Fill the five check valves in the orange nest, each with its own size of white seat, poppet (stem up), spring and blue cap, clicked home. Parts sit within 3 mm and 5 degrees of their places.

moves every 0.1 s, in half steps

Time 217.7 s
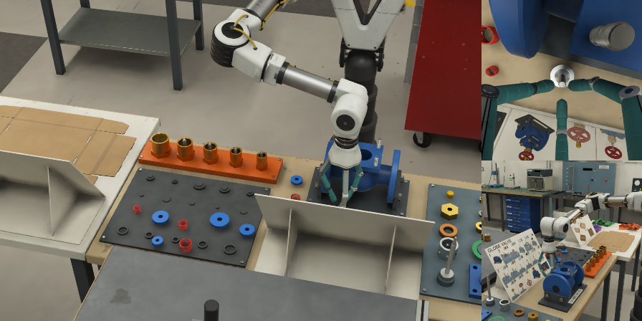C540 R562846615500600500588500452022t500482699i515508699m485509700e490752668

R499536504e500516503
R500532503e502512501
R500524503
R502518501
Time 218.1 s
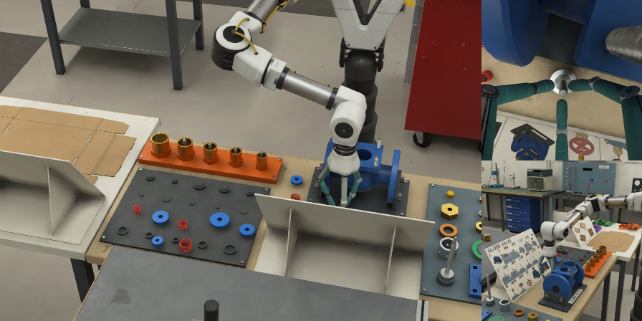C540 R561851615500600500588500452022t500482699i515508699m485509700e490753668

hold
hold
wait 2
Rt500505500i496498500m505497500
hold
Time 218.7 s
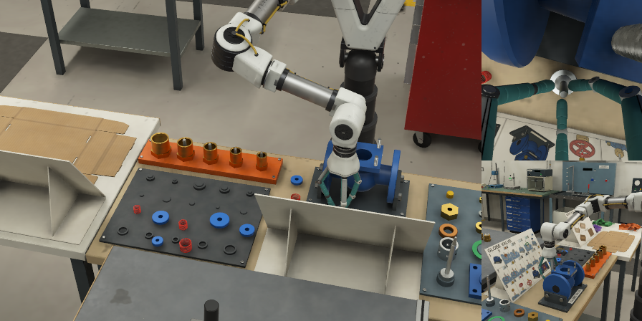C540 R561852615500600500588500452019t500484699i514508699m486508700e490754668

Rt500505500i496498500m505497500
Rt500502499i497498499m503498499
Rt500506498i492495497m508495497
Rt500509497i488493495m512493495
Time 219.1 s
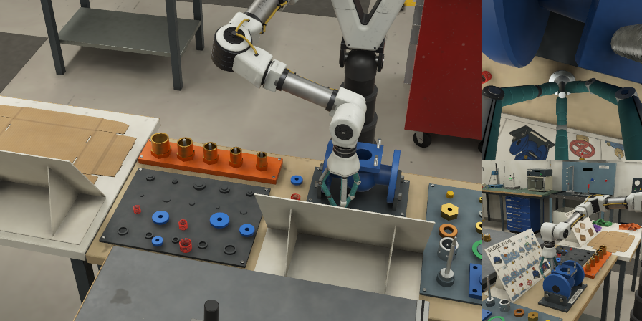C540 R561852615500600500588500452009t500489699i510506699m491505699e490754668

Ri489494496
hold
R503494502
R503488502
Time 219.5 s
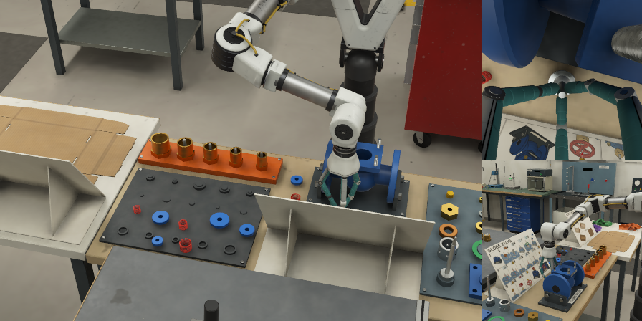C540 R561852615500600500588500452007t500490698i509505699m492505699e490754668

R502474501i489494495m511494495
R502460501
R502440501t500508497i488494495
R503416502m512493495
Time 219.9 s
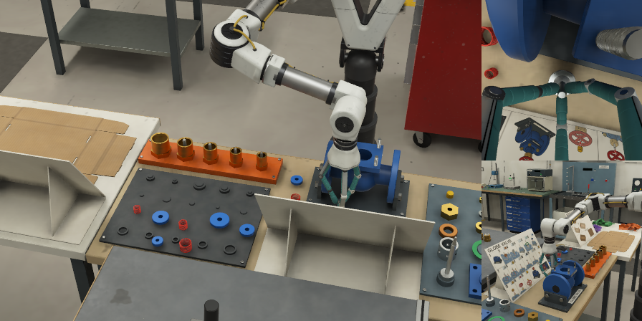C540 R561844615500600500588500452007t500490698i509505698m492505699e489751668

R500394503
R495380506e482434507
R475384516e468434518
R446402531e445444539
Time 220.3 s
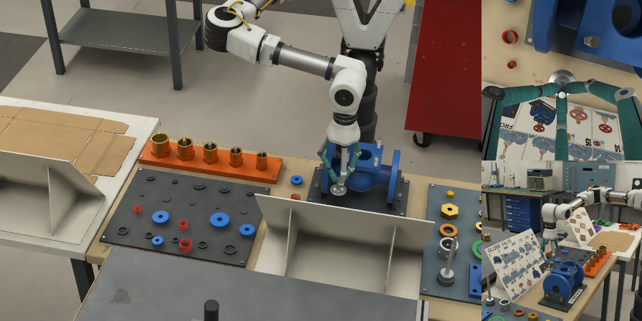C540 R557823618500600499588500452007t500490698i509505698m492505699e483738671

R418434548503500500500e424466560
R398466558e409482579
R390490564e410494587
R387502565e411502596
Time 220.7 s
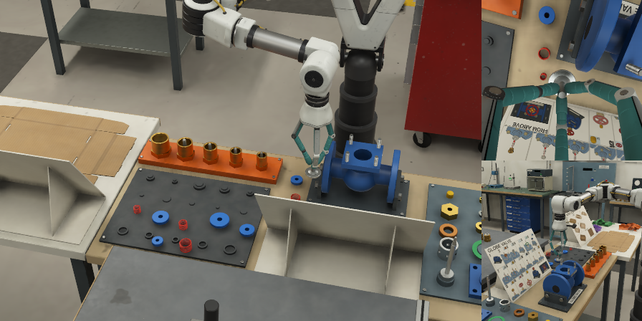C540 R540819626501600500588500452007t500490698i509505698m492505699e471736681

R387506565e418504601
R387506565e425506604
R388504563e432506609
R390506564e437506615
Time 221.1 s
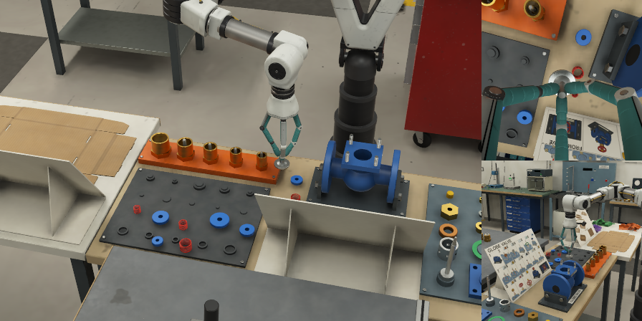C540 R520821637501600500588500452007t500490698i509505698m492505699e457737700

R390506564e445504614
R389506566501500498500e453502617
R387506565
R387504562
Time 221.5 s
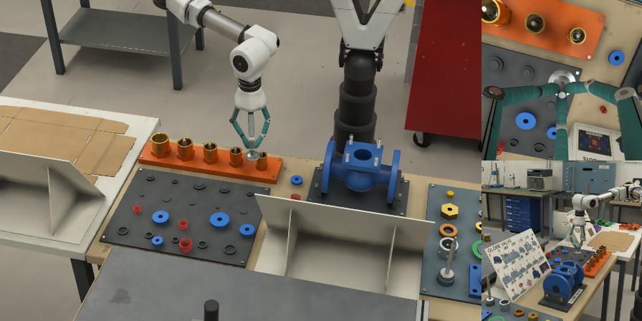C540 R499822648502600500588499452007t500490698i509505698m492505699e447737720

R388504563502500501500
R390506564
R387504565
R387504565
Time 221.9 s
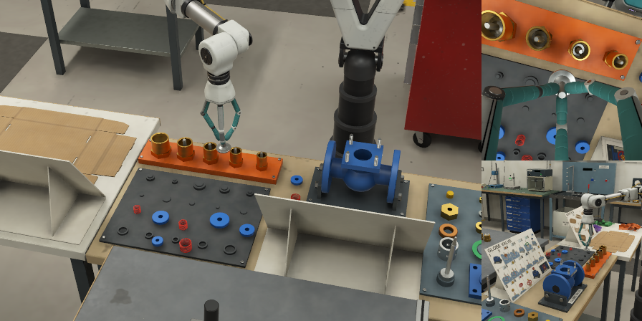C540 R479824659502600501588499452007t500490698i509505698m492505699e443739741

R387504565
R387506565
R387506565502500501500
R388504563
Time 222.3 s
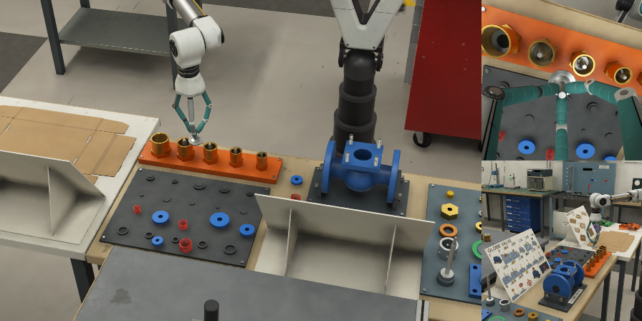C540 R458825670502600501588499452007t500490698i509505698m492505699e443740758

R391504563
R397506559
R407508555
R422508546
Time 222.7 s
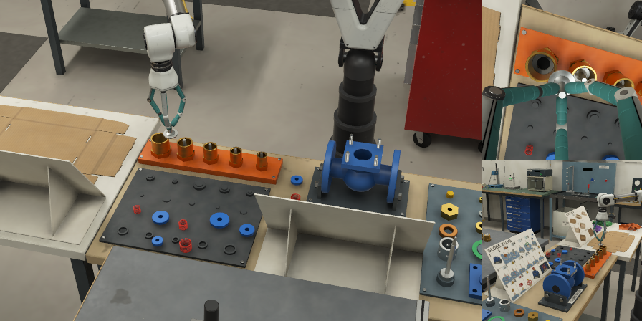C540 R440827680502600501588499452007t500490698i509505698m492505699e445739769

R440512535
R462514524
R480512513
R494506505
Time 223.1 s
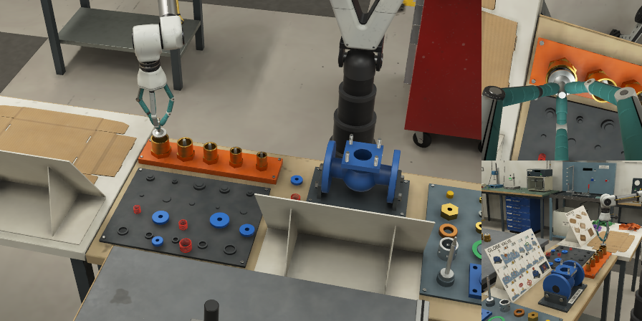C540 R432830684502600501588499452007t500490698i509505698m492505699e446739773

R500500503
hold
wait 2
Ri488493495m512494495
R504496501501500498500
